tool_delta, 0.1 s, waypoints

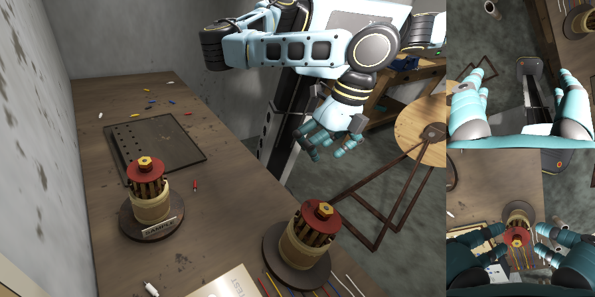R 241 287 356, 0 100 -1, 95 0 32, 40, tips 19 -28 112, 19 28 112, -19 29 113, -19 -28 113. L 589 131 443, 0 100 0, -100 0 -7, 112, tips 19 66 131, 19 -66 131, -19 -66 131, -19 66 131. Base. Camera 1390, 7 63 77, 99 -11 0

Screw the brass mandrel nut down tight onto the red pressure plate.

R539506495500502500499t500500500i500500500m500501500r500500500 L501500500500499500500 B500499500
